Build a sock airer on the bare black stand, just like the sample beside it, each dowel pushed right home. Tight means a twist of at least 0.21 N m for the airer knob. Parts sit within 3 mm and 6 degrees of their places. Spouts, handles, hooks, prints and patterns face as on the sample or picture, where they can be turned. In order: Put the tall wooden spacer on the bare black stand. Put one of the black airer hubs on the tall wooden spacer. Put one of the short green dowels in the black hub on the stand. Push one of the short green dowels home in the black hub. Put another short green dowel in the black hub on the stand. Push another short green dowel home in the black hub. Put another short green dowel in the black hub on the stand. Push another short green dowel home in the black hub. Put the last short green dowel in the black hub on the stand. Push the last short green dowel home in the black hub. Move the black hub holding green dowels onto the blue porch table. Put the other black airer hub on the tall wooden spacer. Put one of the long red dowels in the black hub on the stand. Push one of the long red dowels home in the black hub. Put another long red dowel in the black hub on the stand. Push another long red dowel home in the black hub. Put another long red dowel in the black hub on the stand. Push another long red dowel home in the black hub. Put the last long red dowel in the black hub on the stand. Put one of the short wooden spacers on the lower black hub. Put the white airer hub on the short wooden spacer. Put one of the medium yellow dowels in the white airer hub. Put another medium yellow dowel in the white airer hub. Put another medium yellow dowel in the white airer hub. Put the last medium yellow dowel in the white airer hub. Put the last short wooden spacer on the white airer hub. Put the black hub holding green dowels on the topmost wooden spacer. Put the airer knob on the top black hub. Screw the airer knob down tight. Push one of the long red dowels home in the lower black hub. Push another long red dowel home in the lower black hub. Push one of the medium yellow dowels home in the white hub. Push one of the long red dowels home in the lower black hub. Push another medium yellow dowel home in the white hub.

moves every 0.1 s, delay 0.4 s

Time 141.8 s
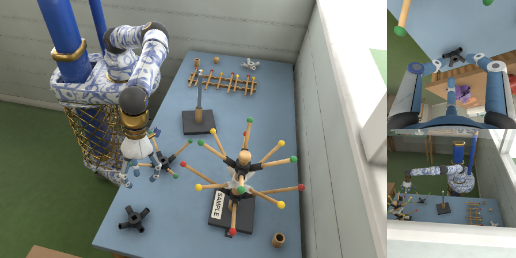C545 R460669365498596472545476414050t500479647i534520647m466519647e467605463

R498522490496510496500
R499515493498504498500
R499507497
R500502499
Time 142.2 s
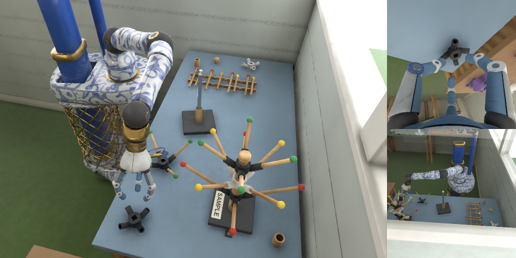C545 R458680356494591459493459409050t500479647i534520647m466519647e471613463

hold
hold
hold
R500505498
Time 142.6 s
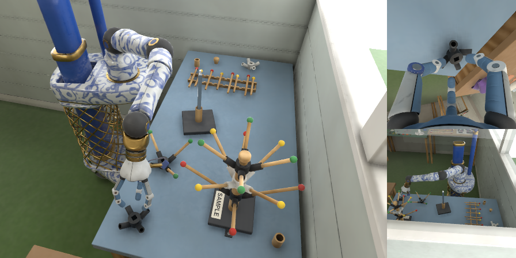C545 R457685354494590458486457411050t500479647i534520647m466519647e470618460

R500512495499501500500
R499520492
R498525490
R498521491
R499514494
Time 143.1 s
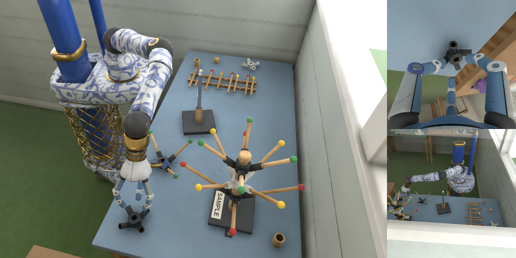C545 R457686354494590457486457411050t500479647i534520647m466519647e470618460

R500506498
hold
R500500500
hold
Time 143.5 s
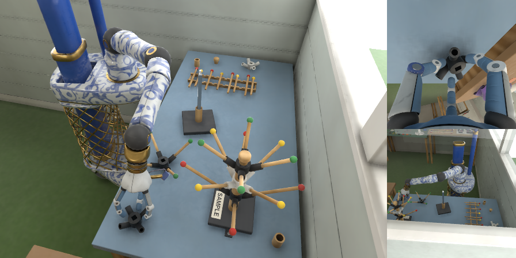C545 R457695350494590457485457411050t500479647i534520647m466519647e468624457

hold
hold
Ri490494501m511494501
Ri492495503m509495503
Ri492495503m509495503
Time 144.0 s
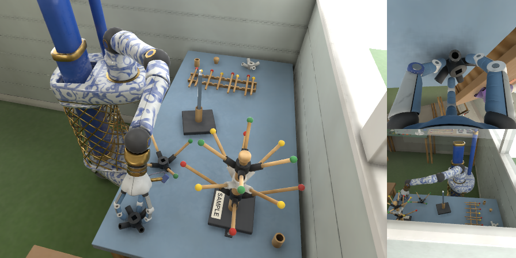C545 R457697349494590457485456411050t500479647i534520647m466519647e467625456

Ri491495502m510495501
Ri491495502m509495501
Ri491496501m510495500
Ri487495499m513495499
Ri486495498m514495498
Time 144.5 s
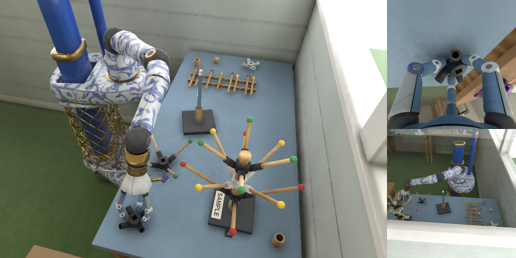C545 R457697349494590457485456411040t500479647i528516649m473515649e467625456

hold
hold
hold
R500497500
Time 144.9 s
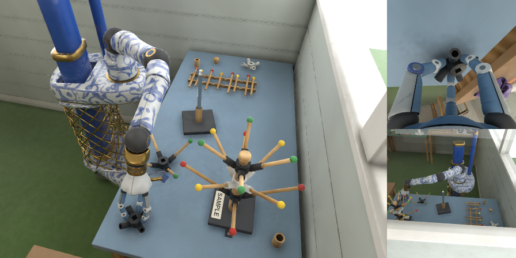C545 R457696349494590456485456411036t500479646i526513653m475512653e467625456

R501490500
R501478502501498501500
R503468507502495501500e502483506
R507462516504489503500e506477512
R512460526507483505500
R516460535509477506500
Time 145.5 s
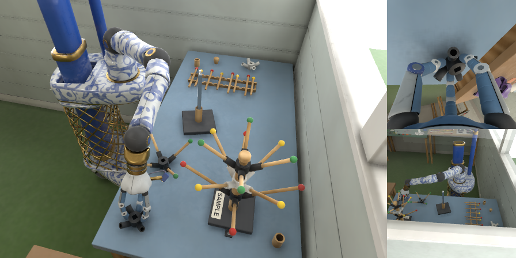C545 R457695349494590457485456411035t500479646i526512654m475511653e467624456

R518462541510472506500
R520465546511468506500
R521468548511467506500e503468526
R521470548511466505500e501471526
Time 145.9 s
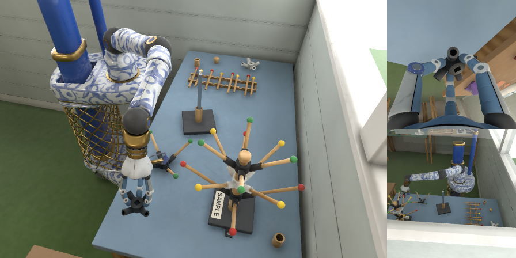C545 R460679356496592461501461408035t500479646i526511654m475510653e469614461

R521472548510465503500e497471525
R521473549510464501500e494471525
R521473549509464500500e492472524
R522472549508464499500e490473524
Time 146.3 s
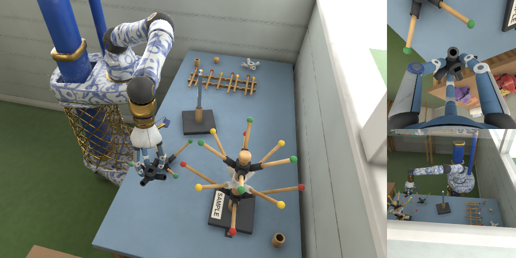C545 R468664375503596474545475414035t500479646i526511654m475510653e472598472

R522473549508465498500e488475523
R522472549508464496500e486476521
R521471548507464494500e484477520
R521471548506464493500
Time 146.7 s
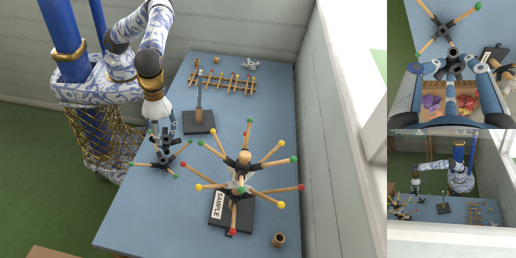C545 R477654393510599487580485441035t500479646i526511654m475510653e470585484

R521471548505464491500
R521473548504465490500
R522476548503466489500
R521481545503469489500e485488515
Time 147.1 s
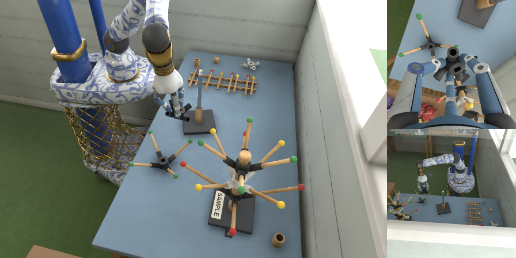C545 R486642415516599504598484488035t500479646i526511654m475510653e464575494

R519485540503474489500e488491512
R516491533502479491500e490493509
R512495526501484492500e492495507
R508500517501489495500e495497504
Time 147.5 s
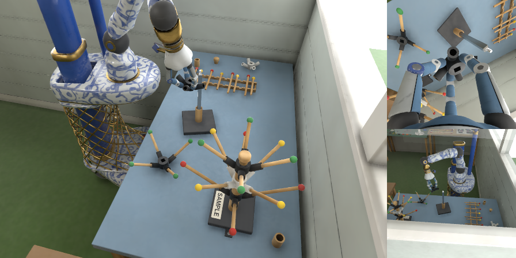C545 R496629438524595521585469542035t500479646i526511654m475510653e455566502

R504502510501494497500e498498502
R502502504500497498500
R501501502500499499500
R500500500
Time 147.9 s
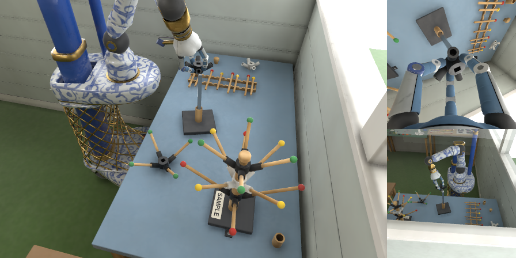C545 R503624453528591531563458566035t500479646i526511654m475510653e450563507

hold
hold
hold
R500504500500500501500
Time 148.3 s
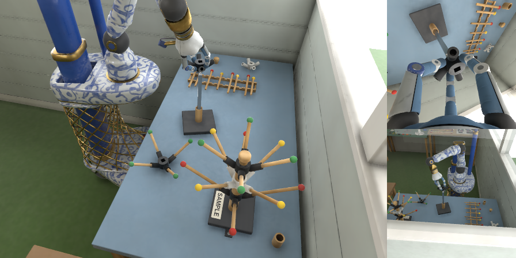C545 R504625456529590533557456569035t500479646i526511654m475510653e450562508

R501509500500501501500
R501512500
R500512500
R500511499
R500512500
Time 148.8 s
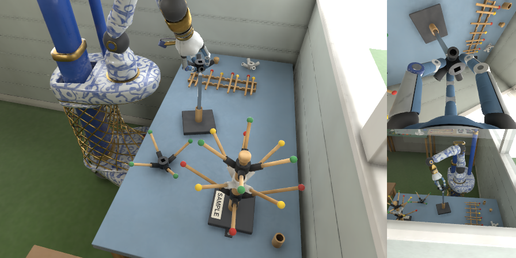C545 R504625456529590533557456569035t500479646i526511654m475510653e450562507

R500517500
R500523500
R500530500
R499534500
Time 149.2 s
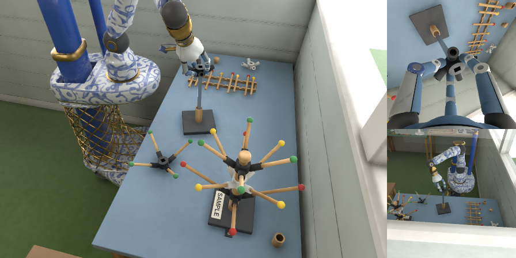C545 R505631456529590533558456568035t500479646i526511654m475510653e451563507

R499536500
R500536500499500500500e514509497
R500536500
R500535500
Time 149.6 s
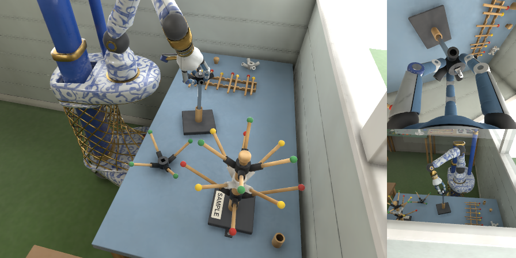C545 R505641456529590533558456568035t500479646i526511654m475510653e453564506

R499533500
R499530500
R500522500
R500514500
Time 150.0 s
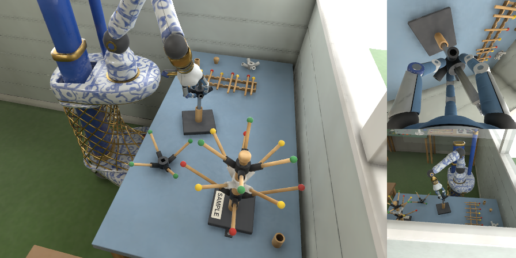C545 R505657456529590533558456569035t500479646i526511654m475510653e459568504

R499508500
R500506500
hold
hold
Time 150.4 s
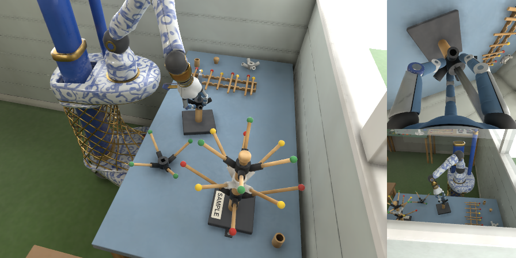C545 R505670456529590533558456569035t500479646i526511654m475510653e463572501

hold
Ri507505500m492505500
Ri508507498m492507498
Ri507508498m493508498
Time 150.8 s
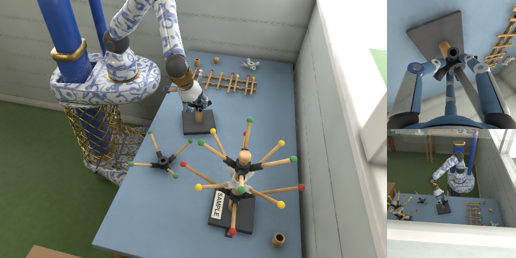C545 R505672456529590533558456569035t500479646i526511654m475510653e464573500

R500500500i508507497m492507497
Ri505504497m495504497
Ri502502497m497502497
Ri499500497m500500497
Rm501500498
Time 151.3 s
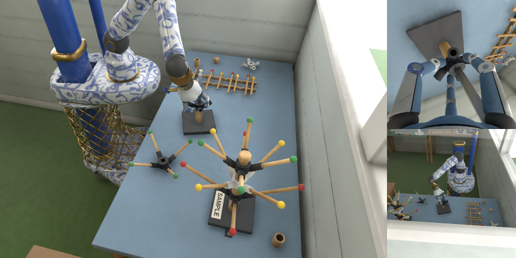C545 R505672456529590533558456569045t500479646i532517652m469516652e464573500

Ri499500498
hold
hold
R498495498t500503500i497498500m504498499e501500502
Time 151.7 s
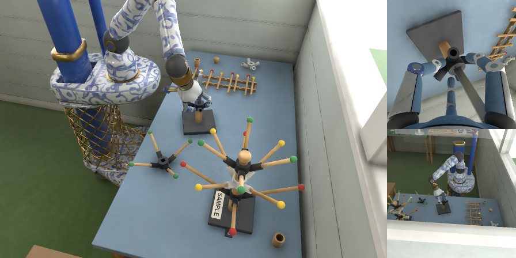C545 R505672456529590533558456569052t500479647i535520649m465520648e464573500

R496488496i492495500m509495499
R493480493500500501500t500502500i490494500m511494500
R488475491501502502500i489494500m510494500
R479480494501509504500i489494500m510494500
R473489502501516507500t500502499i497499499m503499499
R471496518501520509500t500508497i492495496m508495496
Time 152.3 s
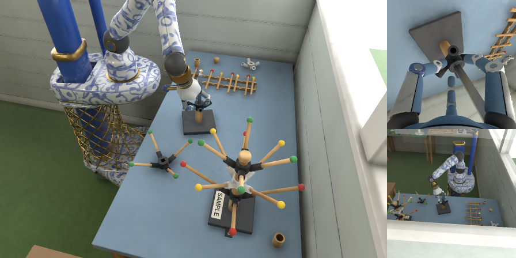C545 R504670455529590533558457569044t500481647i531518647m470517647e464572501

R474500533500522510500t500499500i496498500m503498500e473480532
R485502548500522511500t500503499i494496498m506496498
R497504558499520511500t500508496i488493494m512493494
R508505561498518510500t500499501i501500501m499501501
